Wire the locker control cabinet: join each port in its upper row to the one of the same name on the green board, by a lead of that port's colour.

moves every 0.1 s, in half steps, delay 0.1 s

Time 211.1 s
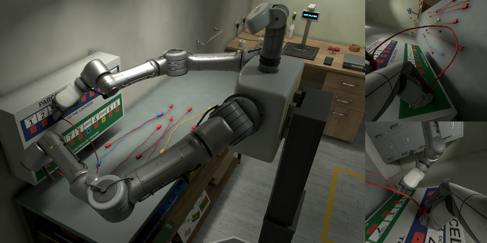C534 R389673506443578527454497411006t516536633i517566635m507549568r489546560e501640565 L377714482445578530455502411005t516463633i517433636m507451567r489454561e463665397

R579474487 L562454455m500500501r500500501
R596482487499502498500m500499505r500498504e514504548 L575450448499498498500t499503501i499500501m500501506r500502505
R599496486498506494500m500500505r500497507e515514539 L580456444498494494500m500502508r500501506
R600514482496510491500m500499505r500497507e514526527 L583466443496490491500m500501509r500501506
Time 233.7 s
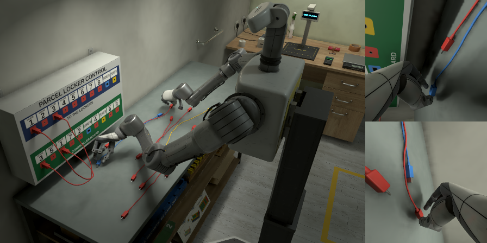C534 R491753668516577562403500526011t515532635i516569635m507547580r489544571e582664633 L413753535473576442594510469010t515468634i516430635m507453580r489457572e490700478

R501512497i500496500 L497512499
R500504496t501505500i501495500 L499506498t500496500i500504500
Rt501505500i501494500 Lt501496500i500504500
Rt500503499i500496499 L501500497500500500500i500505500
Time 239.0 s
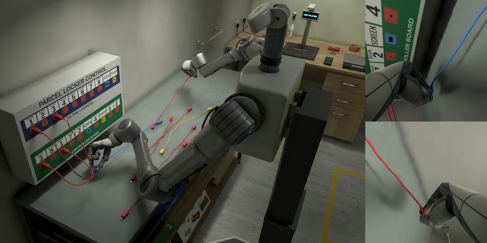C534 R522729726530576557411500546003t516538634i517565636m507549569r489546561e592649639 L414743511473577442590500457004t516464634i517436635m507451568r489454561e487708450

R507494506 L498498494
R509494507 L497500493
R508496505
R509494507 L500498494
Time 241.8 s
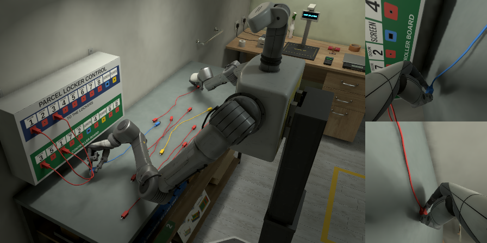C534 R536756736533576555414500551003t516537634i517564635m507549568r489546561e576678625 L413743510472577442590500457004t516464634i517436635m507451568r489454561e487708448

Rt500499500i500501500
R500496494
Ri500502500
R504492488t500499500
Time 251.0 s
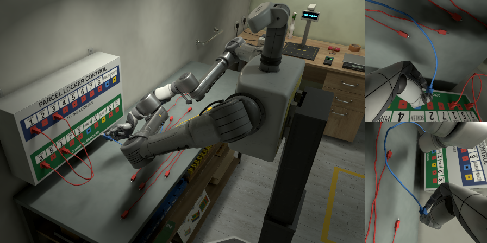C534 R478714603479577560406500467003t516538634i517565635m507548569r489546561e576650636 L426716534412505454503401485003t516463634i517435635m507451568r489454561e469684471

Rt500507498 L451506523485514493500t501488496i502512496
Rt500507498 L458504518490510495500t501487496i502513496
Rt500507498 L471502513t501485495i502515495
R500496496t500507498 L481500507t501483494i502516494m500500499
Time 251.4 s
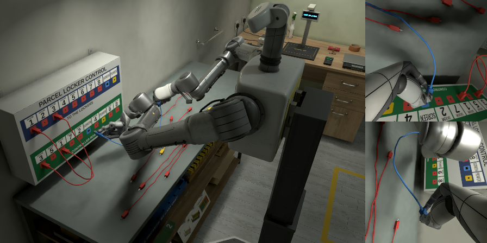C534 R478713603479577560406500466003t516538634i517565635m507548569r489546561e577650636 L416717539407503462497400498003t516462634i517436635m507451568r489454561e468679477

Rt500507498 Lt501486495i502513495
Rt499507498 L497498499t500491497i501508497
Rt499507498 Lt500493498i501506498
Rt499507498 Lt500493498m500500501
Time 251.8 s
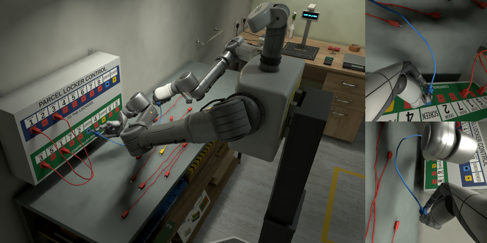C534 R478713603479577560406500466003t516538634i517565635m507548569r489546561e577650636 L413718541407504463497400499003t516462634i517436635m507451568r489454561e468678478

Rt499507498 Lt500493498
Rt499507498 Lt500493498
Rt499507498
R500498496t499506498
Rt499506498
Rt499507498
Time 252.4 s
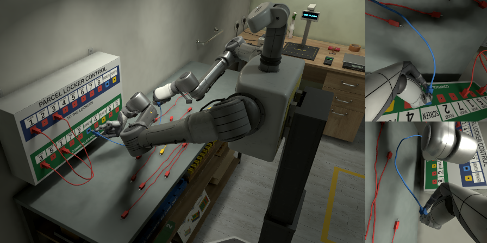C534 R478713603479577560406500466003t516538634i517565635m507548569r489546561e577650636 L413718541407504463497400499003t516463634i517435635m507451568r489454561e468678478

Rt499507498
Rt499507498 Lt500493498
Rt499506498 L499496496t500493498
Rt499506498 L492494496t500493498
Rt499506498 L489494500501500502500t500493498
Rt499507498 L488496502t500493498
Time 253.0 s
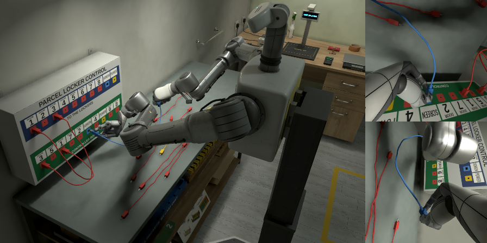C534 R478713603479577560406500466003t516538634i517565635m507548569r489546561e577650636 L412717541407504463497400499003t516463634i517435635m507451568r489454561e468678478

Rt499507499 L489498504t500493498
Rt499506499 L488498502t500493498
Rt499506498 L493498503t500493498
Rt499507498 Lt500492498i501508498
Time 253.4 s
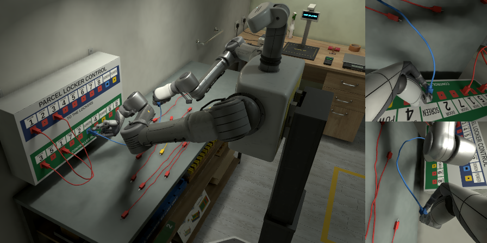C534 R478713603479577560406500466003t516538634i517565635m507548569r489546561e577650636 L410717542407503463497400498003t516462634i517435635m507451568r489454561e468677480

Rt499507498 Lt500493498i501507498
Rt499506498 L499498496t500492498i502509498
Rt499506498 Lt500490497i502511497
Rt499506498 L499496496t500485495i502516495
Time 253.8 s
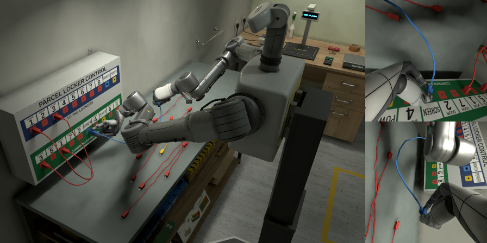C534 R478713603479577560406500466003t516538634i517565635m507548569r489546561e576650636 L409717542407503463497400498003t517462634i518435635m507451568r489454561e468676481

Rt499506498 L493496498t502474490i504526489r500500501
Rt499506498 L489496500t504464482i507536481
Rt499506498 L487494499t504462480i508538479
Rt499506498 L487494499t504462480i508539478r500500499
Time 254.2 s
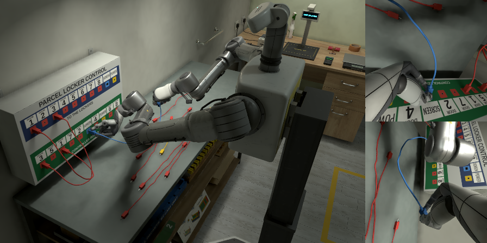C534 R478713603479577560406500466003t516538634i517565635m507548569r489546561e576650636 L408717543407503463497400499000t517460633i517436635m507451568r489454561e469676481

Rt499506498 L482494498t504463481m500500499
Rt499506499 L480494499t504464481
R499500498t499506499 L478494500t504464481
Rt499507498 L480494499t504464481
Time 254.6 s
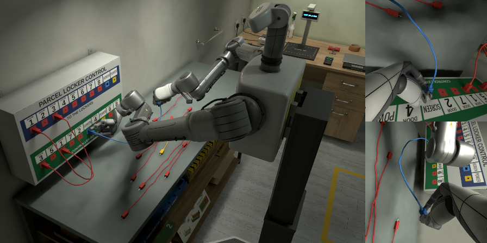C534 R478713603479577560406500466003t516537634i517565635m507548569r489546561e576650636 L407717543407504463497400499000t517459633i518435635m507451568r489454560e469675482

Rt499507498 L480494499t505464481
Rt499507498i501493498 Lt505464481
Rt499507498 Lt505465481
Rt499507498 Lt504465481
Rt499507498 L484496497t504465481
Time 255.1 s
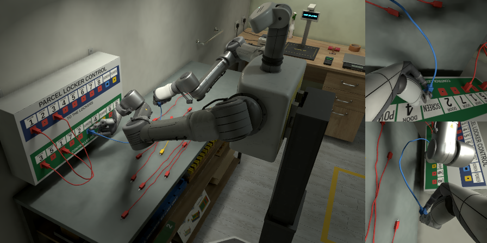C534 R479713602479577560406500466003t516538634i517565635m507548569r489546561e576650636 L406717543407504463497400498000t517458633i517434636m507451568r489454560e469675483

Rt499507498 L490496495t504465481
Rt499507498 L496498495t504465481
Rt499507498 L502500495t504465481
Rt499507498 L508502493t505465481
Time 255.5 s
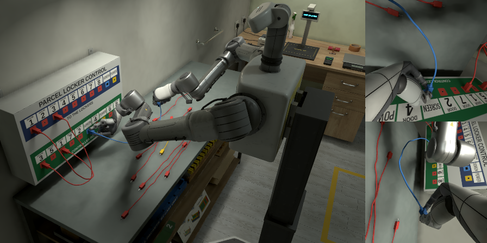C534 R478713603479577560406500466003t516538634i517565635m507548569r489546561e576650636 L407717543407503463497400498000t517458633i517434636m507451568r489454560e469675482

Rt499507498 Lt505464481
Rt499507498 L507500495t505464481
Rt499507498 Lt505464481
Rt499507498 Lt505464481
Rt499507498 Lt503473488i505530487
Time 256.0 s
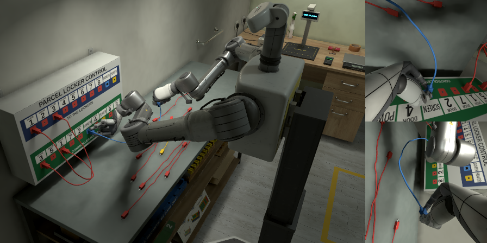C534 R478713603479577560406500466003t516538634i517565635m507548569r489546561e577650636 L407717543407503463497400498000t517459633i517435636m507452567r489454560e468675482

Rt499507498 L505500496t500492497i501509497
Rt499507498 L503500497t500501500i500499500
Rt499507498
Rt499507498 L504500499i500499500
R501498497499498503500t498507498 L510498503t500500499
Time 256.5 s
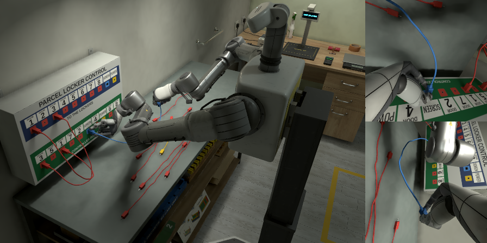C534 R478713603479577560406500466003t516538634i517565635m507548569r489546561e577650636 L407717543407503463498400498004t517462633i517433636m507452567r489454560e469675482

R501496497496496506500t498507498 L517496506502500499500t500502499i500497499
R503490497491494510500t498507498 L536490504507498497500t500503499i500496499
R502484495485492516500t498507498 L553482499516494496500i500497500
R501478491481490522500t498507498 L555472492523492493500t499504501i499499500m500501505r500502505
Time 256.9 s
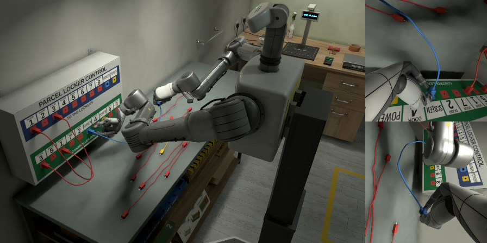C534 R478712602471579554407491463003t516538634i517565635m507548569r489546561e582650637 L414716545408507462496400493008t516464632i517429635m507452567r489454560e469677481

R500474489478488527500t499507498i502492498e553508504 L547462489531488491500i499501500m499501506r500503507
R498470488476488528500t499509497i502490497r500500499 L539458483537486490500m499499508r500503507
R495468487475486529500t499511497i502488496m500500499 L533456479541486489500t500501501m499500507r500501506
R492468486475486529500t499513496i501487495 L531460474541486489500e490514457
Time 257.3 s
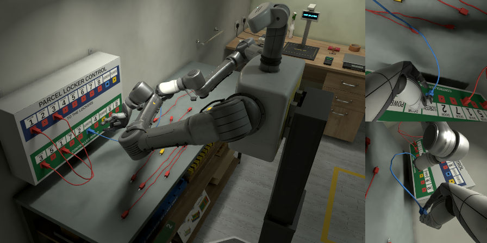C534 R477707600454579540413471459003t516538634i518565635m507548569r489546561e590652638 L422710543411521459491405472011t516467634i516429635m507452575r489457568e467679475

R489468483473486531500t500514496i502485495 L530464465541484489500i500501500m500501504r500499503
R483468478473484531500t500516494i502484494 L531472456541484489500m500500502
R476470475473484531500t500516494 L530480448541484489500m500500502
R471470475475486531500t500516494 L529484440541484489500i500501500
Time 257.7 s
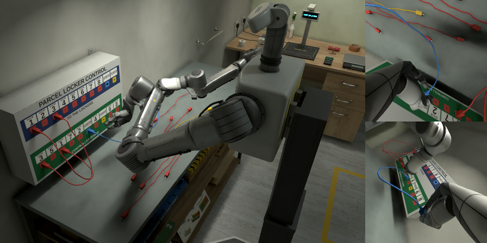C534 R473700596435573519427446458002t517538634i517564635m507548568r489546560e601662635 L429704536418541459487418444010t516468634i516430635m507453579r489456571e466684464

R469470473475486531500t500516494 L527488436540484487500
R467468474473486531500t500516495 L529488436540486487500
R467468474473488531500t500516495 L530490437539486490500
R467470474473488531500t500516495 L530490437539484490500
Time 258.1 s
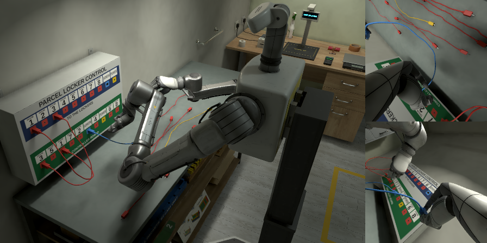C534 R466694590420560499444425464002t517538634i517564635m507548568r489546560e603687622 L435702524426559467487440421010t516468634i516430635m507453580r489456571e471694449

R466470472473488531500t500516494 L529490436541484489500
R466470472473486531500t500516494 L529490436541486489500
R468470471473486531500t500516494 L529490436541486489500
R466470472473486530500t500516495 L529492436538486488500
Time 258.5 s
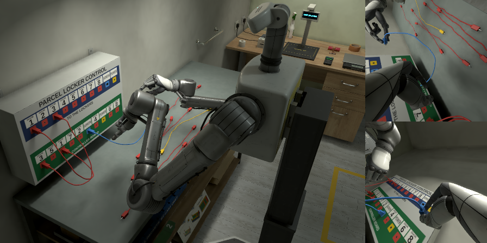C534 R459687584410539481465410475002t517538634i517564635m507548568r489546560e596709600 L441701512435573479492466406010t516468634i516430635m507453580r489456571e480703434

R463470471473488530500t500516495 L527492436538486488500
R456470469475488529500t499511497i502490497 L522494438533484492500
R448472470476488528500t499509497i502491497 L513494439528482494500e566530454
R436476473479490525500t498507498i501494498 L500496444519480495500
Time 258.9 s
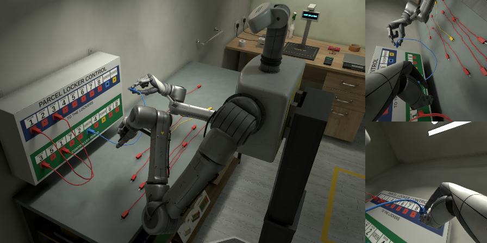C534 R450680578407515467487401491002t516538634i517564635m507548568r489546560e581718582 L447700499442581493501492400010t516468634i516430635m507453580r489456571e493711419

R430478479484492519500t499507498 L492498450512478498500
R434484489488494513500t499509497i501492497 L484500457504478500500
R446488499492496507500t499511497i501490497 L485500465500480500500
R465494505t499513496i502489496 L489498476498486501500
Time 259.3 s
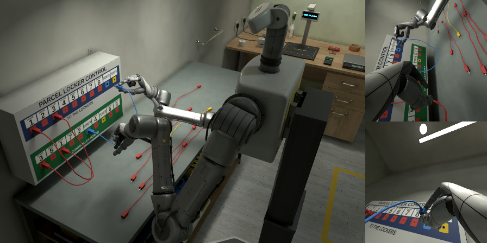C534 R436676574408499461500400501003t516537634i517564635m507548568r489546560e563716572 L444700489445583491516500401010t516468634i516430635m507453580r489456571e502715413

R483496506t499514496i502487496 L497498486498490501500
R496498506t499509498i502492498 L502496493
Rt499507498i501494498
Rt499507498m500500501
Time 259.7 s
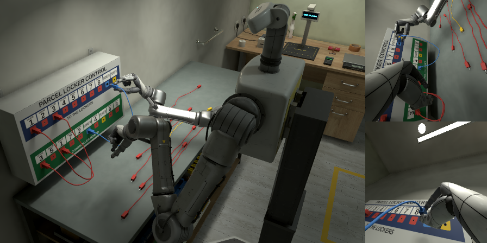C534 R432676575408498460501400502003t516538634i518564635m507548568r489546560e557714572 L443700486445583487522500403010t516468634i516430635m507453580r489456571e503715413

Rt499507498r500500501
R502498499t499507498
Rt499507498
Rt499507498 L503498503
R504496500t499507498
